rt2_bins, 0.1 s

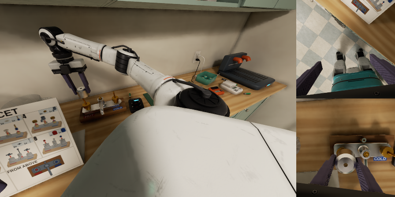R 585 -389 180, -1 0 -100, -86 -51 1, 53. L 304 29 324, 0 0 -100, 0 -100 0, 128. Base. Head -71 39. Camera 97 -81 495, 25 -73 -63, -95 -32 0

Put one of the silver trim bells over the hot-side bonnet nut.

0 130 131 126 128 128 128 169 128 128 128 128 128 128 0 128 128 128 128 128
